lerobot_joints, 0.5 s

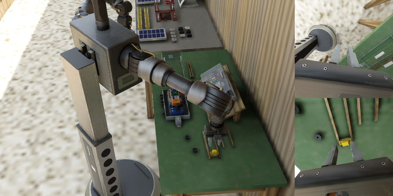R joints 79 81 -123 109 -49 -14 -121, 301 -536 86, 0 0 -100, 81 -59 0, 36. L joints 103 54 -120 128 -70 -6 64, 394 349 229, 0 0 -100, 99 -13 0, 20. Torso joints 921. Base. Camera -591 -1209 1329, 45 62 -65, 78 -62 -5
{"right_j1.pos": 79.5, "right_j2.pos": 81.1, "right_j3.pos": -122.6, "right_j4.pos": 109.0, "right_j5.pos": -48.7, "right_j6.pos": -14.2, "right_j7.pos": -121.2, "right_grip.pos": 32, "left_j1.pos": 103.2, "left_j2.pos": 54.1, "left_j3.pos": -120.2, "left_j4.pos": 128.5, "left_j5.pos": -69.8, "left_j6.pos": -5.8, "left_j7.pos": 64.1, "left_grip.pos": 18, "t1.pos": 921.3, "forward.pos": 0.0, "left.pos": 0.0, "turn_left.pos": 0.0}

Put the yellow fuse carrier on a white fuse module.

{"right_j1.pos": 77.7, "right_j2.pos": 81.3, "right_j3.pos": -123.2, "right_j4.pos": 106.2, "right_j5.pos": -45.9, "right_j6.pos": -13.3, "right_j7.pos": -124.0, "right_grip.pos": 32, "left_j1.pos": 103.2, "left_j2.pos": 54.1, "left_j3.pos": -120.2, "left_j4.pos": 128.6, "left_j5.pos": -69.9, "left_j6.pos": -5.9, "left_j7.pos": 64.2, "left_grip.pos": 18, "t1.pos": 921.4, "forward.pos": -0.1, "left.pos": 0.0, "turn_left.pos": 0.0}
